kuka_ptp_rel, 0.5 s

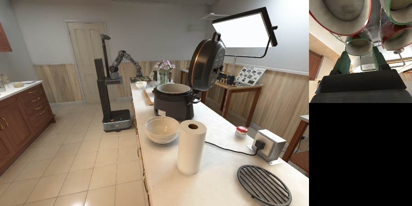R joints 37 34 98 -27 40 -102, 440 -350 87, -3 -34 -94, 100 -10 1, 60. Torso joints 568. Base. Camera 204 -2320 545, 21 89 -40, 97 -24 -1

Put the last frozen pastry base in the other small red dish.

PTP_REL {A1 -4.96, A2 -4.62, A3 -2.40, A4 6.11, A5 8.60, A6 -2.25}
GRIP(64.8)
